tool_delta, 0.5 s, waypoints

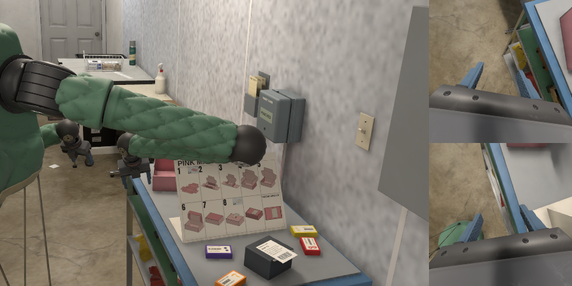R -248 737 1625, 6 89 44, 96 -18 23, 78. L -519 751 1857, 10 82 57, 98 2 -20, 70. Base. Camera 893, 2 33 95, 100 -6 0

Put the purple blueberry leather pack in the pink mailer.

R370536441511484445500 L500500500 B500500500
